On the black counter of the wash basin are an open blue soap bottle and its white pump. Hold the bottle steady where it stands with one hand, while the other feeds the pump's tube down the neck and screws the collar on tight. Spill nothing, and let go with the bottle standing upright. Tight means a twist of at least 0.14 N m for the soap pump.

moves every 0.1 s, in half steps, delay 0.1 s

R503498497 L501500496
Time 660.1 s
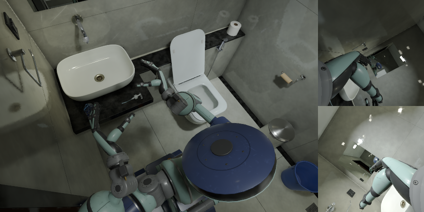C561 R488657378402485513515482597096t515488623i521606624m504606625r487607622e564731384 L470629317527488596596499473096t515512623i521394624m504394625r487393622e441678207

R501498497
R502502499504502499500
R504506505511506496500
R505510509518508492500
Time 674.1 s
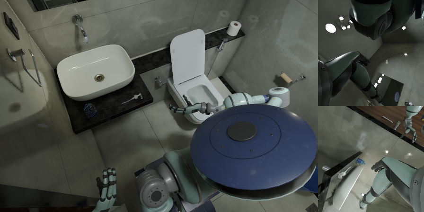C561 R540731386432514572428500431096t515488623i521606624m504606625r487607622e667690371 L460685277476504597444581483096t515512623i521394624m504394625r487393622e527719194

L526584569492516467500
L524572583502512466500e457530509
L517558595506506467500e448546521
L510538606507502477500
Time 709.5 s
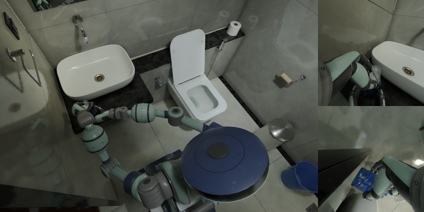C561 R406762382420514558441500419063t515509624i521586625m504586626r487586622e539736363 L403743383513575564598501479023t514478624i523439625m506440627r490460564e447767295

L504506501500512500500t503479495i499509498m499516493r500500497
L503508503499524498500m498515494
L499508504499534498500t502479494m498514494r500500497
L499508503499540498500
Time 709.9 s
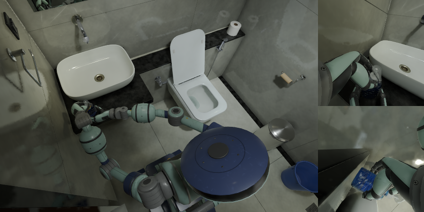C561 R406762382420514559441500419063t516508625i521586625m504586626r487586622e539736363 L403743383518575563596501471022t516478625i523440625m508442626r490460561e446766294

L501508502499536496500t501478494i499508497r500499497
L503508503499530498500
L505506503499518498500
Lt500478494m499512495r500499499
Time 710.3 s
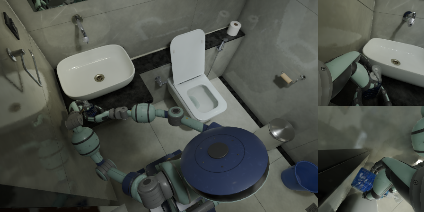C561 R406762382420514559441501419063t515508624i521586625m504586626r487586622e539736363 L402743384534576556584502446022t516478625i524440625m507442626r490459557e442763292

hold
hold
Lt500489498i499504499m499506498
Lt501500500i500501500m500501500
Lt500501500i500499500m500499500
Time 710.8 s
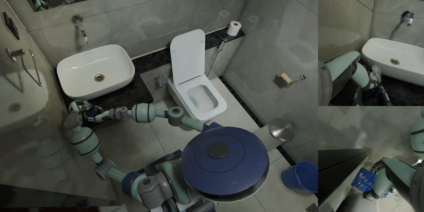C561 R406762382420514559441501419063t515508624i521586625m504586626r487586622e539736363 L403743384535576555584501445023t515478625i524439625m506441626r490458556e442762292

L504506499
Lt500501500i500499500m500500499
Li500499500m500499500
Lt500505500i500495500m500496500r500501501
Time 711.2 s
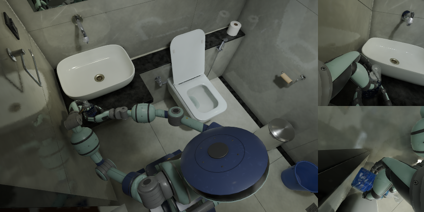C561 R406762382420514559441501419063t515508624i521586625m504586626r487586622e539736363 L403743384535576555584501445026t516480625i524437625m507439626r490458556e442762292

Lt500506499i500489499m499488499r500501505
Lt500507500i500487500m499483498r500502506
Lt500508500i500488500m499483499r500501506
Lt500507500i500492500m500490500r500500505
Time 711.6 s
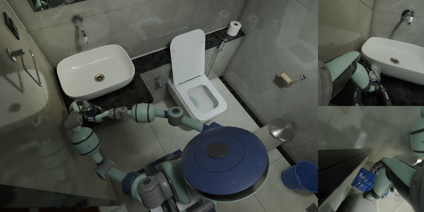C561 R406762382420514559441501419063t515508624i521586625m504586626r487586622e539736363 L403744384536576555584500445046t515486624i524425625m506425625r490460562e442763292

Lt500503500
Rt501530495
Lt500498500m500501500
L505498496500492500500t500497500
L510498493500474500500
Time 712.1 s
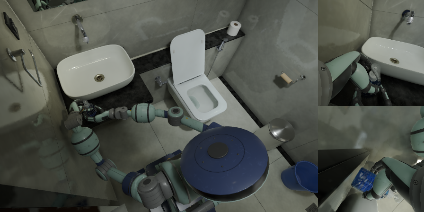C561 R406762382420514559441501419063t515508624i521586625m504586626r487586622e539736363 L403744384536576555584500445057t515490624i524419625m506418625r490459566e442763292

L513500494500458500500
L511500496500444500500
L510500499500434500500
L511498501500432500500
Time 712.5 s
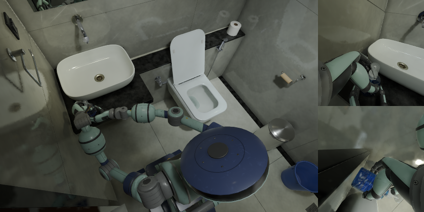C561 R406762382420514559441500419063t515508624i521586625m504586626r487586622e539736363 L404744383519576563596500472054t515488624i524419625m506419625r490459566e447767294

L511496501500432500500
L508498500500432500500
L508498500498438501500
L506496500499450503500
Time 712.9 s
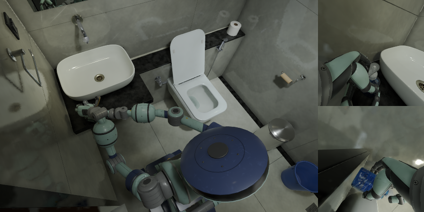C561 R406762382420514559441500419063t515509624i521586625m504586626r487586622e539736363 L404744384489575565599499517054t515488624i524419625m506419625r490459566e455768303

L504496499499466503500
L502498499500484500500
hold
hold
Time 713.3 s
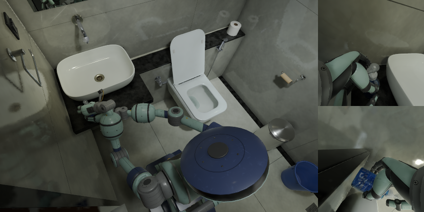C561 R406762382420514559441500419063t515509624i521586625m504586626r487586622e539736363 L405744384468575558588500548054t515488624i524419625m506419625r490459566e458766310

hold
Lt500497500i500504500m500503500
Lt500495500i500505500m500505500
Li500505500
Lt499496500i500504500m500504500
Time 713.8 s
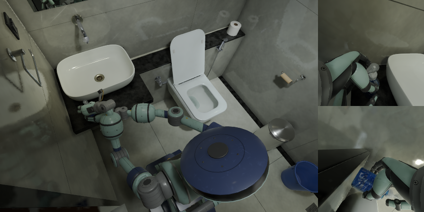C561 R406762382420514559441500419063t515509624i521586625m504586626r487586622e539736363 L404744384468575558588500548049t516486624i524422625m506422625r490459566e458766310

Lt499496500i500504500m500504500
Lt500496500i500504500m500504500
Lt500496500i500504500m500499500
Lt500496500i500504500m500499500
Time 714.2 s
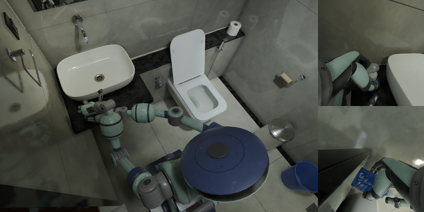C561 R406762382420514559441500419063t515509624i521586625m504586626r487586622e539736363 L404744384468575558588500548039t515481624i524428625m506426625r490459566e458766310

Lt500495500i500504500
Lt500495500i500504500
Lt500495500i500504500
Lt500495500i500504500
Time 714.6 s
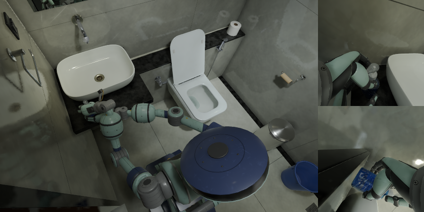C561 R406762382420514559441500419063t515509624i521586625m504586626r487586622e539736363 L404744384468575558588500548032t515476625i524433625m506425625r490459566e458766310

Lt500501500i500504500
Lt500496499i499501500m500502500
Lt501487497i499504499m500505499r500500498
Lt502480494i499507497m500509497r500500497
L499498496500510500500t502479494i499509497m500510497r500500497
L496498495500526500500m500511497r500500497e484502482
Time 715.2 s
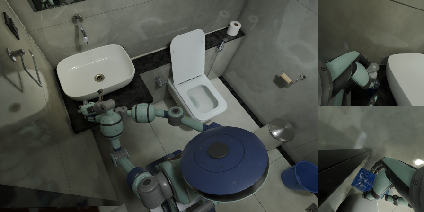C561 R406762382420514559441500419063t515509624i521586625m504586626r487586622e539736363 L405744384468575558588500548028t515473624i524435625m506425625r490459564e458766310

L494500494500542500500t501480494r500500497
L492500494500558500500r500500497
L492500494499566498500m499508498r500499497
L490500495500568500500
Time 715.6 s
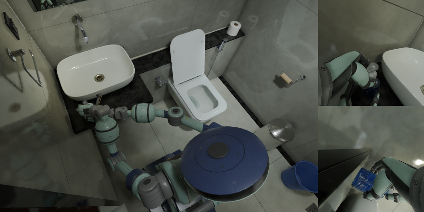C561 R406762382420514559441501419063t514509624i521586625m504587626r487587622e539736363 L404744384483576563597501526026t516472624i524436625m507428624r490459560e454768303

L491500497502568499500i498509498m499506499r500499498
Rt503530495i499484499m500489498 L491500497501570497500e459478471
L491498497502562499500i499510497r500499498e460470481
L491498497502550499500
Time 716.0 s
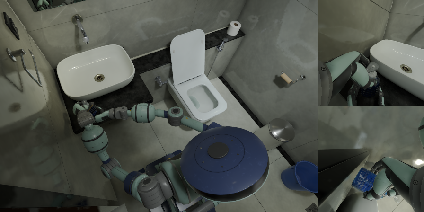C561 R406762382420514559441501419063t514509624i521586625m504587626r487587622e538736363 L404744384521576562595500468024t516471624i523435625m506430624r490458557e446766294

L493498498502534499500
hold
R509500495 L499498496500504500500
hold
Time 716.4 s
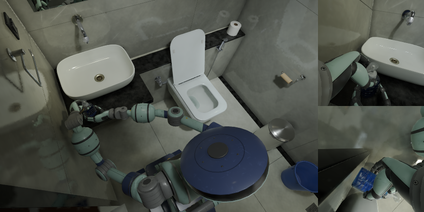C561 R406762382420514559441501419063t514509624i521586625m503587626r487587622e538735362 L403744384536575555584500446023t516471624i524435625m506431624r490457556e442763292

hold
L498498494t500490498i499505499m500501500
Rt505530495 Lt500499500i500500501m500501500
L498496494t500501500i500499500m500499500
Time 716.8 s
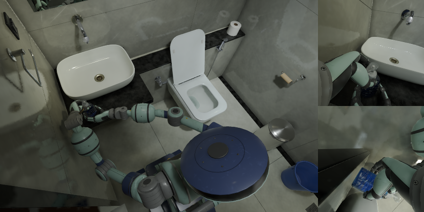C561 R406762382420514559441501419063t514509624i521586625m503587626r487587622e538735362 L403744384536576555583500445024t516472624i524435625m506431624r490457556e442763292

L498496494500496500500
L503498495500482500500t500500499i500500499m500498500
L507502496500464500500i500499500m500498500
L510502497500446500500t500503500i500494500m500495500
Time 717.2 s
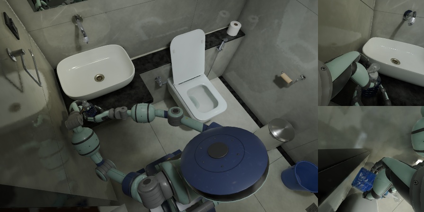C561 R406762382420514559441501419063t515509624i520586625m503587626r487587622e538736363 L403744383533576557587500450028t516475625i525433625m506430624r490457556e443763292

L510500497500436500500t499508500i500491500m500493501r500502505
L512500498500430500500t499508500i499493500r500503506
L513498500500428500500t499504500m500498501r500502506
L511498501500428500500m500501500r500500505
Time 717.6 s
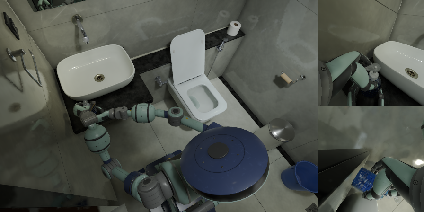C561 R406762382420514559441501419063t516509624i520586625m503587626r487586622e539736363 L404744383504575566600500493042t515481624i524425625m506423625r490460560e449768296

L511498501498430501500t500499500
L509498501498442501500r500500503
L507498502499456503500
L504498501500474500500
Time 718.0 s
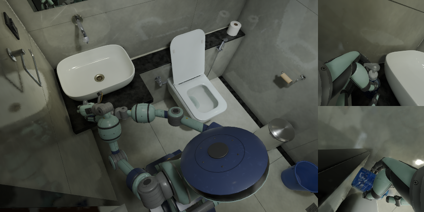C561 R406762382420514559441501419063t516509624i520587625m503587626r487586622e539736363 L404744383472575560591500542043t515482624i524425626m506424625r490460565e457766308

Rt502530495 L502498499500490500500
hold
L501498497
L501498497t500499500i500502500m501502500
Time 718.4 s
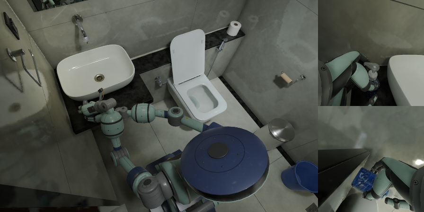C561 R406762382420514559441501419063t515509624i520586625m503587626r487586622e539736363 L404744384465575556585500553042t515482624i524425626m506424625r490460566e459765311

Lt500495500i500505500m501505500
Li500505500m500505500
Lt500496500i500505500m499500500
Lt500496500i500505500m500499500
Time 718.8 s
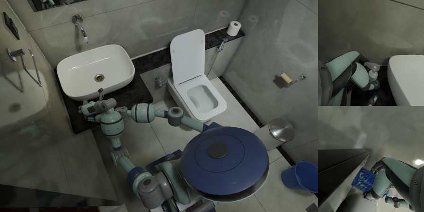C561 R406762382420514559441501419063t515509624i520586625m503586626r487586622e539736363 L404744384465575556585500553036t515478624i524429626m507426626r490460566e459765311

Lt500496500i500505500
Lt500496500i500506500
Lt500501500i500506500
Lt500497499i500502499m500502499
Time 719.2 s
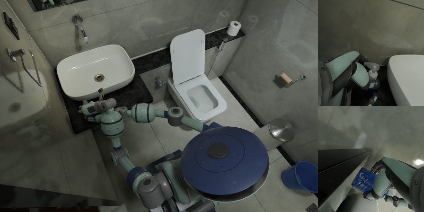C561 R406762382420514559441501419063t515509624i520586625m503587626r487586622e539736363 L405744384465575556585500553030t515475625i524435626m507425626r490460566e459765311

Lt500489497i499504498m499506498r500500498
Lt501481495i499507497m499509497r500500497
Lt502480494i499509497m499510497r500500497
L501498497500504500500m500511497r500500497
